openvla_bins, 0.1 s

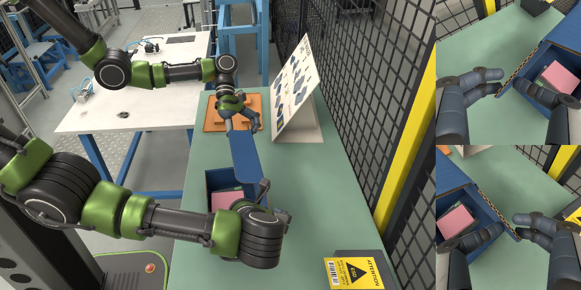R 126 161 745, 51 12 85, 81 29 -52, 11, tips 0 -14 130, 12 14 131, -12 15 131. L 104 -27 973, 59 81 2, -71 53 -47, 12, tips 0 15 130, 12 -14 131, -12 -15 131. Base. Camera 788, -10 -76 -64

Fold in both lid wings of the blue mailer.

127 128 128 128 128 128 14 128 126 128 128 127 128 128 128 128 127 128 128 128 128 128 17 128 131 127 128 129 128 128 125 127 128 128 128
